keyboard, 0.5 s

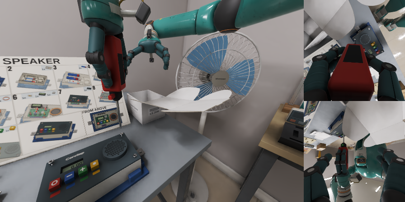R -17 8 358, -8 57 -82, 100 1 -10, 111, tips 0 -65 146, 12 64 147, -12 64 147. L -88 37 232, -2 100 3, -8 3 -100, 35, tips 0 25 144, 12 -27 146, -12 -27 147. Base. Head -46 22. Camera 254, 0 37 93, 100 0 0

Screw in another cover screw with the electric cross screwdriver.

L> a1 f17 w1 x15
